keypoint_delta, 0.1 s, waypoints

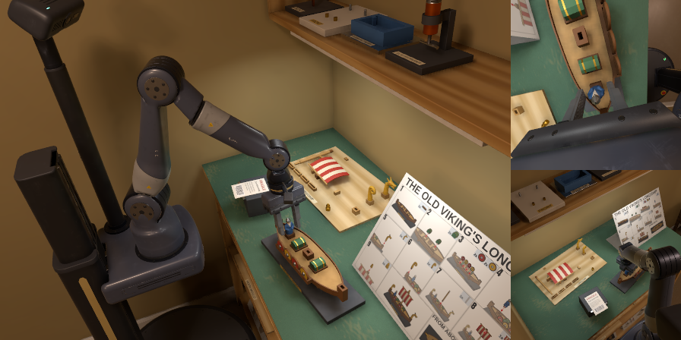R 2 794 879, 8 98 -16, -88 0 -47, 42. Base. Camera 891, -7 56 83, 99 12 0

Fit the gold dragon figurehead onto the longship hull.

R499471499501499500501500501 B500500500
